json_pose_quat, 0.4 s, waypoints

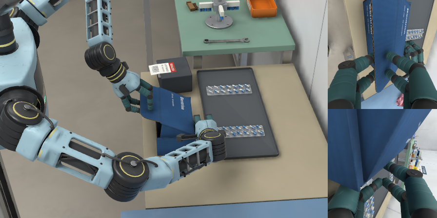R 579 -10 860, 10 90 -42, 5 42 91, 0, tips 18 -4 131, 19 7 131, -19 5 131, -19 -6 131. L 413 29 945, 53 -10 -84, 83 -15 54, 6, tips 19 12 131, 19 -11 130, -19 -11 131, -19 12 131. Base. Camera 227 -1233 1961, 15 76 -63, 98 -21 -3
{"right": {"position": [0.579, -0.010, 0.860], "rotation": [0.032, 0.048, 0.842, 0.536], "gripper": 0.000, "thumb": [0.018, -0.004, 0.131], "index": [0.019, 0.007, 0.131], "middle": [-0.019, 0.005, 0.131], "ring": [-0.019, -0.006, 0.131]}, "left": {"position": [0.413, 0.029, 0.945], "rotation": [0.217, 0.738, 0.614, 0.180], "gripper": 0.006, "thumb": [0.019, 0.012, 0.131], "index": [0.019, -0.011, 0.130], "middle": [-0.019, -0.011, 0.131], "ring": [-0.019, 0.012, 0.131]}, "base": [0.000, 0.000, 0.000]}

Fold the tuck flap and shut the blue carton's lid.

{"right": {"position": [0.579, -0.010, 0.861], "thumb": [0.018, 0.005, 0.126], "index": [0.019, -0.008, 0.124], "middle": [-0.019, -0.008, 0.124], "ring": [-0.019, 0.007, 0.124]}, "left": {"position": [0.428, 0.023, 0.928], "rotation": [0.322, 0.699, 0.582, 0.263], "gripper": 0.008, "thumb": [0.019, 0.012, 0.132], "index": [0.019, -0.012, 0.131], "middle": [-0.019, -0.011, 0.130]}}
